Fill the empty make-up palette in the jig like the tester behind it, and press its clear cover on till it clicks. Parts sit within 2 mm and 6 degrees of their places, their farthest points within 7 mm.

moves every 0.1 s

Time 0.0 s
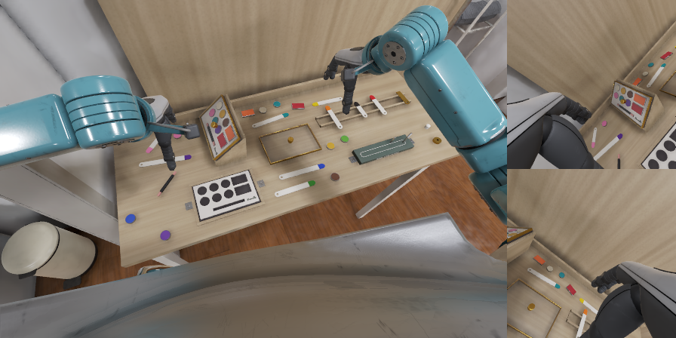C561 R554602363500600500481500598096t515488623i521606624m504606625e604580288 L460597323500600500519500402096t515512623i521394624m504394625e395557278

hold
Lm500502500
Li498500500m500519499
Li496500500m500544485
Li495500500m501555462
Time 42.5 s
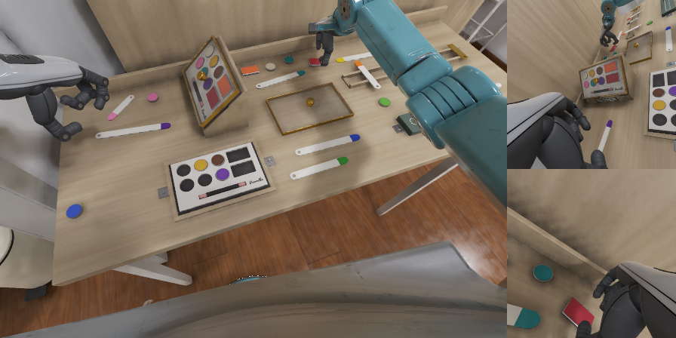C561 R551609406500600500497500600024t517519607i517574608m506544574e575563313 L436573316500600500459500409021t517478606i517428608m506457574e372539246

R498506499
R498511499
R499513499499500499500
R499512499t500502500i500497500
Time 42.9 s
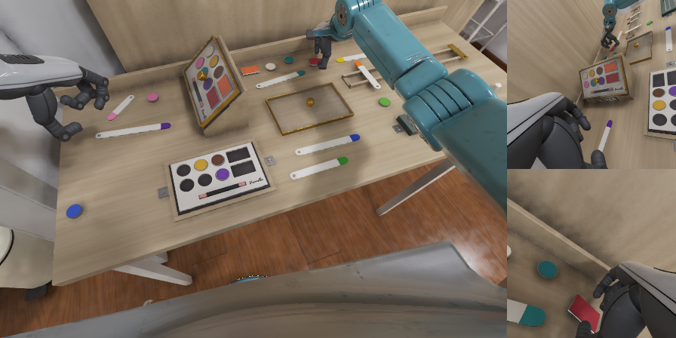C561 R550613405500600500497500600024t517519607i517574608m506544574e574565312 L436573316500600500459500409021t517478606i517428608m506457574e372539246

R499509500500500500500t500504500i500495500
R500507500i500495500
R501504500t500504499i500495500
Ri500495500
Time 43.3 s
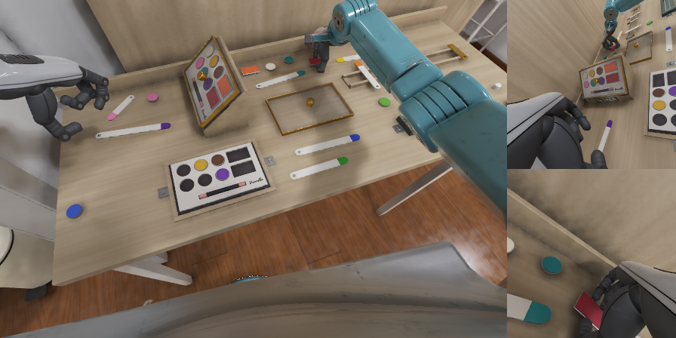C561 R550615406500600500497500600019t517523607i517569607m506544574e574565312 L436573316500600500459500409021t517478606i517428608m506457574e372539246

Rt500503500
Rt500498500i500500501
Rt500500499i500499500
Rt500503499i500497499m500500497
R500501500t501505499i501495498
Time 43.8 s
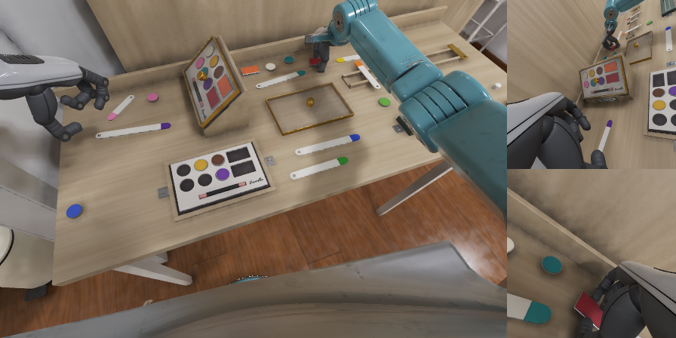C561 R550615406500600500497500600016t517524606i517567607m506544574e574565312 L436573316500600500459500409021t517478606i517428608m506457574e372539246

R500495500m500500497
R500488498t501505499i501494499m500500497
R498479493m500500497
R494475486500499500500m500500497
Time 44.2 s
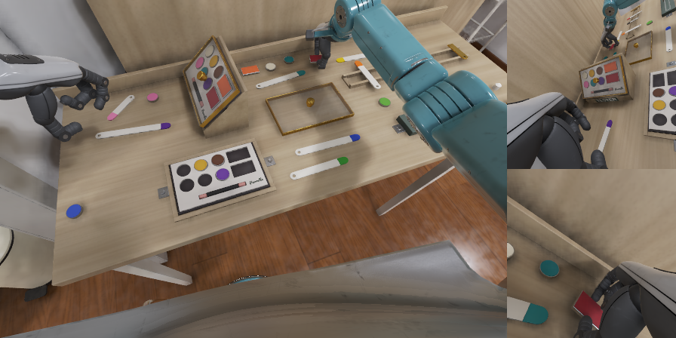C561 R550611404500600500497500600014t518525607i518566608m506544569e576565312 L436573316500600500459500409021t517478606i517428608m506457574e372539246

R487477472500497500500m500500497e524508490
R481484459500496500500e527513485
R478492451499496500500i501493497m500500497
R478497449499496501500
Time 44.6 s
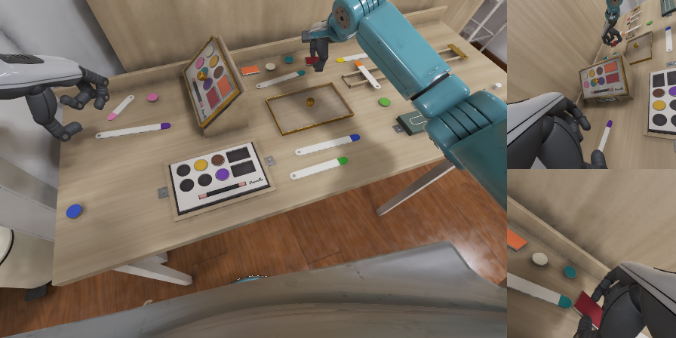C561 R544604392501600501493499600014t518526607i518566608m506544566e586570306 L436573316500600500459500409021t517478606i517428608m506457574e372539246

R477500449499496501500
R477500449499496500500t499505497m500501498
R477500449499496500500
R477501449499496500500
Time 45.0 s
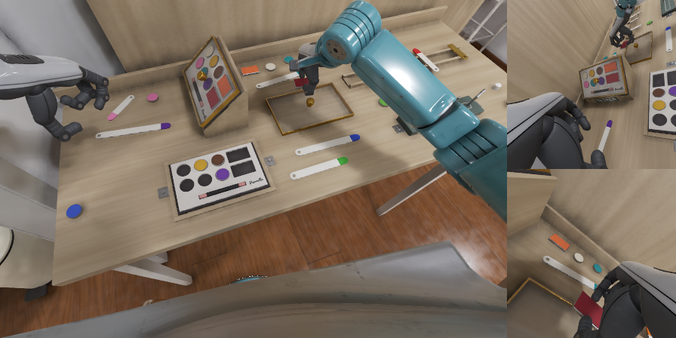C561 R534603367500600501487500599015t518526607i517566608m506545563e591577299 L436573316500600500459500409021t517478606i517428608m506457574e372539246

R478501449499496500500
R477501449499495500500
R476501450499495500500e498509493
R475500451499496500500
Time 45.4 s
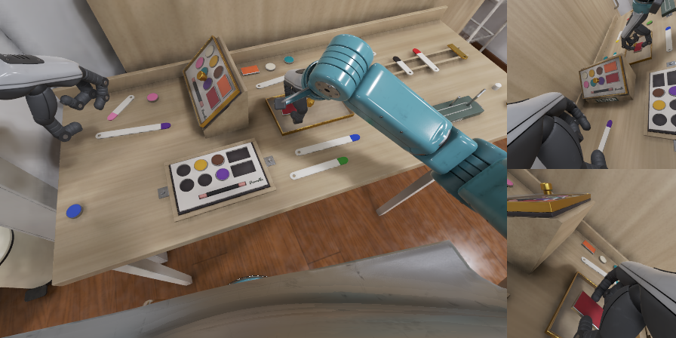C561 R525603349500600500481500598015t517526607i517566608m506545563e591582294 L436573316500600500459500409021t517478606i517428608m506457574e372539246

R472500452499496500500
R469500454500495500500
R465500458500494500500
R462501462499494500500
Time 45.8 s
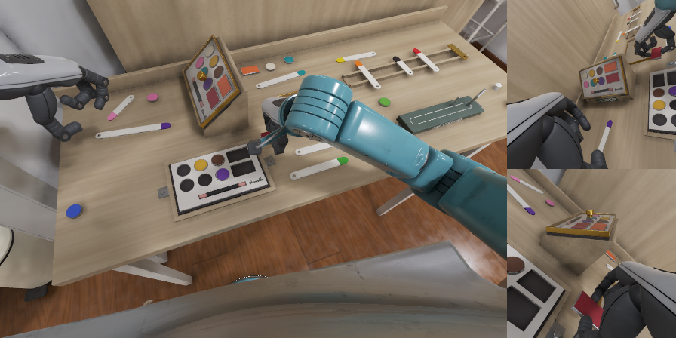C561 R511603327500600501474499597015t517526607i517566608m506545563e583587293 L436573316500600500459500409021t517478606i517428608m506457574e372539247

R462505467499495500500
R466510473499496500500
R478514483499497500500
R490516493
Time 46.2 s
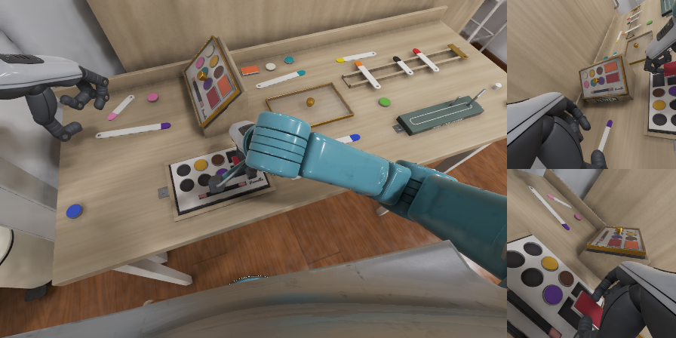C561 R498606316500600500468500595015t517526607i517566608m506545563e571591291 L436573316500600500459500409021t517478606i517428608m506457574e372539247

R498511498
hold
hold
hold
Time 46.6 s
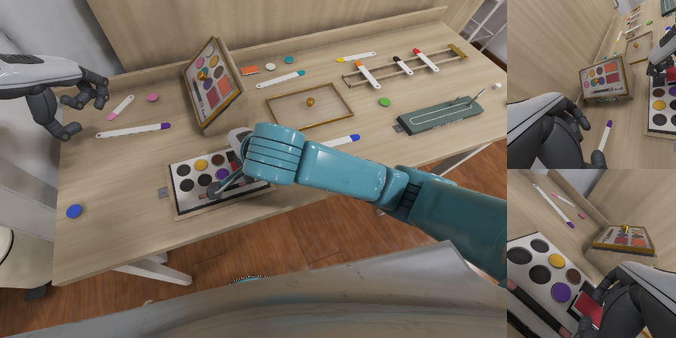C561 R497610315500600499468501595015t517526607i517566608m506545563e571592290 L436573316500600500459500409021t517478606i517428608m506457574e372539246

R500503501501498501500
R500506501501497501500e508498501
R500507501
R500505501t499504498i501495498
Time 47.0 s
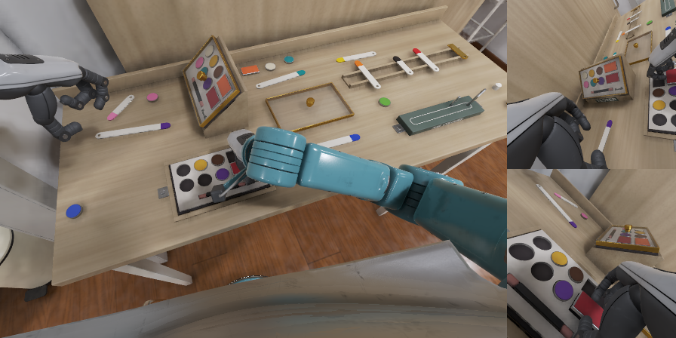C561 R497612315499600500465499594015t517526607i517566608m506545563e574592290 L436573316500600500459500409021t517478606i517428608m506457574e372539246

R500504500t500501499i501498499
Rt500499500i500501500
Rt500498500
Rt500497500i499502500
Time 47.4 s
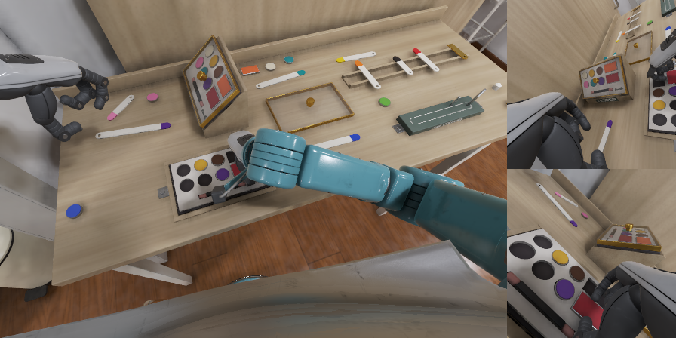C561 R497613315499600500465499594016t517524607i517567608m506545563e574592290 L436573316500600500459500409021t517478606i517428608m506457574e372539246

Rt500497500i500503500
Rt499496500i499505500
Ri499505500
Rt500498500
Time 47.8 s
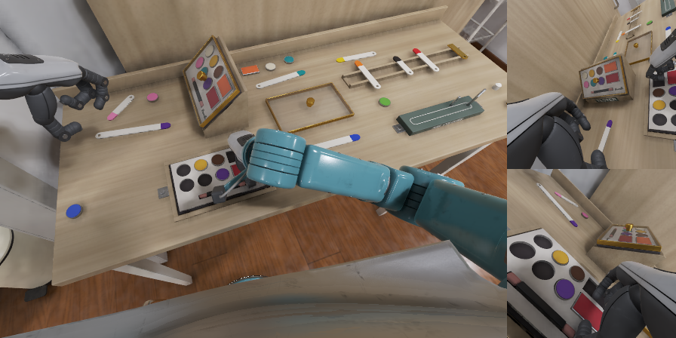C561 R497613315499600500465499594022t517521607i517571608m506545563e574592290 L436573316500600500459500409021t517478606i517428608m506457574e372539246

hold
Ri500500501
R500496500i500499500
R500489500
R500479500t500501500m500499504
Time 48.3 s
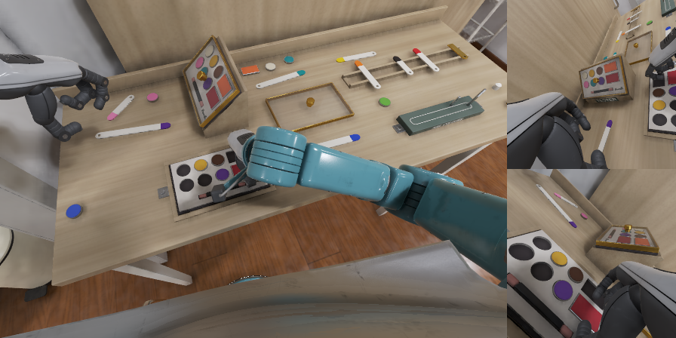C561 R497611315499600500465500594023t517520607i517572608m506545563e573592290 L436573316500600500459500409021t517478606i517428608m506457574e372539246

R500469500m500498507
R500472500m500498508
R500486500t500501500m500500506
Rm500501504
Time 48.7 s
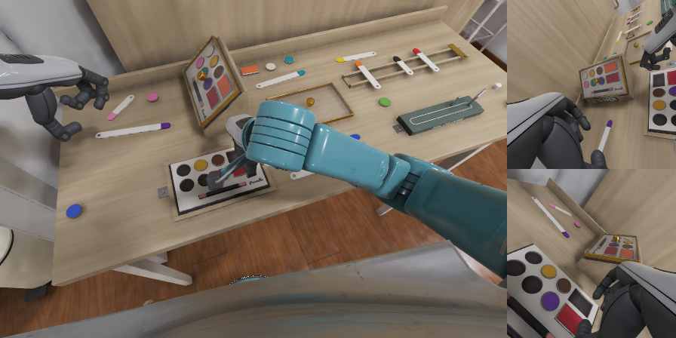C561 R497601315499600500465499594021t517521607i517572608m506543571e569589294 L436573316500600500459500409021t517478606i517428608m506457574e372539246

Rm500501503
Rm500500502
hold
hold
B500499503
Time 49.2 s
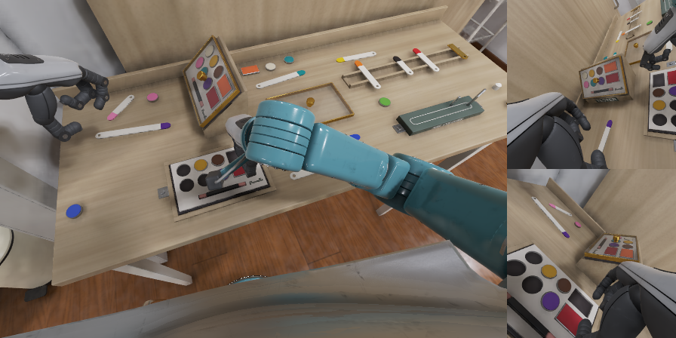C561 R497601315499600500465499594021t517521607i517572608m506544574e569589294 L436573316500600500459500409021t517478606i517428608m506457574e372539247

B499495512
B498489526
B497484540
B497479551
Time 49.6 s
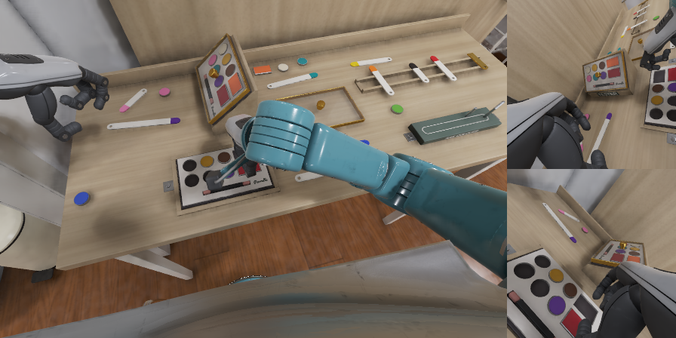C561 R497601315499600500465500594021t517521607i517572608m506544574e570589293 L436573316500600500459500409021t517478606i517428608m506457574e372539249

B497476560
B497473567
B496471572
B496470574
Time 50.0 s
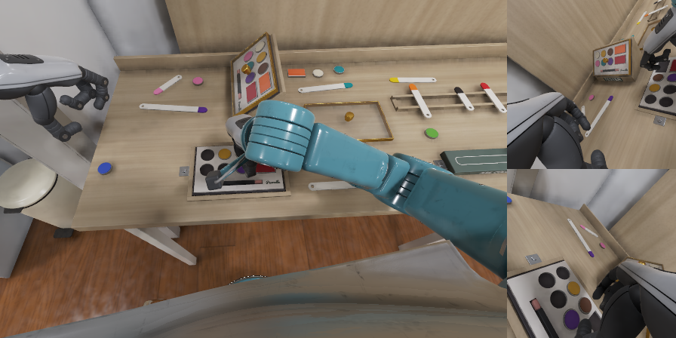C561 R497601315499600500465500594021t517521607i517572608m506544574e570589292 L436573316500600500459500409021t517478606i517428608m506457574e372539250

B496470573
B496472570
B497474564
B497478555
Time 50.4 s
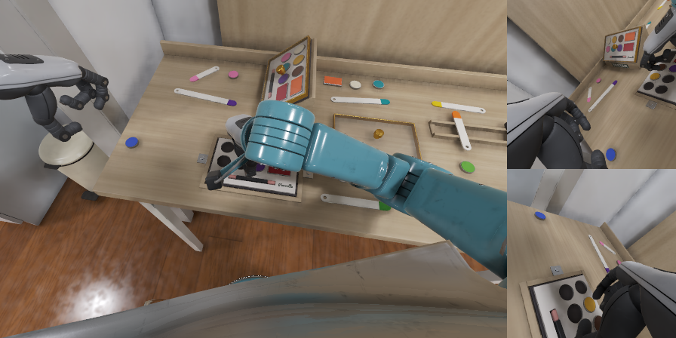C561 R497601315499600500465500594021t517521607i517572608m506544574e569589294 L436573316500600500459500409021t517478606i517428608m506457574e372539246

B498482544
B498487532
B499492520
hold
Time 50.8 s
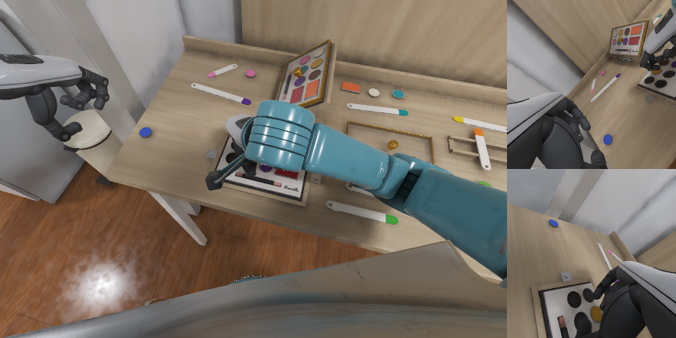C561 R497601315499600500465499594021t517521607i517572608m506544574e569589294 L436573316500600500459500409021t517478606i517428608m506457574e372539247

hold
R505496503500499500500t500499500i500501500 B500500500
R512490507500498500500t500498500i500503500
R522483511500496499500
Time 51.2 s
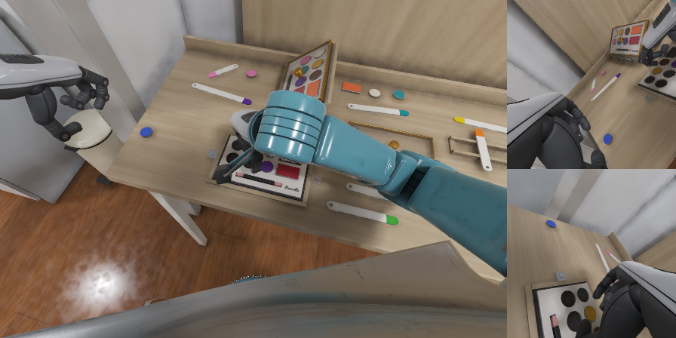C561 R500598317499600500463499593023t517520607i517574608m506544574e571589295 L436573316500600500459500409021t517478606i517428608m506457574e372539246

R529478515500494499500
R534473519501493499500e532481510
R537470521501493499500e542468514
R539470521501493498500t499500500e549457514
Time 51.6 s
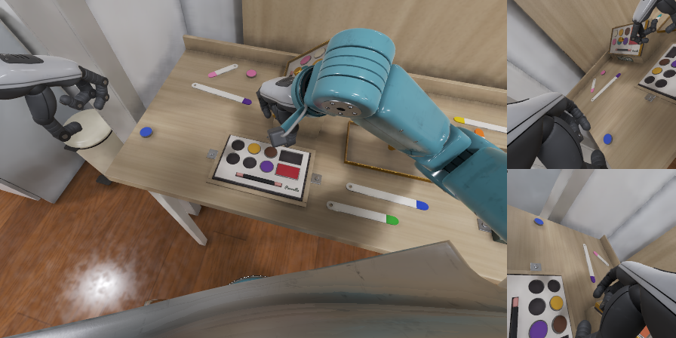C561 R515587325501600502454499589024t517520607i517575608m506544574e585580299 L436573316500600500459500409021t517478606i517428608m506457574e372539246

R539469521500493498500e546460507
R539469521500493499500e539469498
R539470522500493499500
R541474523501492499500
